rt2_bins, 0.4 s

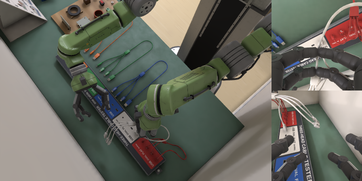R 658 -164 96, 42 80 -42, 89 -46 0, 88, tips 18 -46 147, 18 58 146, -18 28 147, -18 -28 147. L 598 6 140, 8 -8 -99, 69 72 0, 0, tips 18 8 131, 18 -5 131, -18 -7 132, -18 6 131. Base. Camera 802 66 980, -32 -17 -93, -61 79 6

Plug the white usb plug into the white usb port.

0 127 128 129 128 128 128 77 128 128 128 128 128 128 128 128 128 128 128 128 127 128 128 128 128 128 255 128 134 132 128 120 135 128 120 135 128 136 135 128 128 128
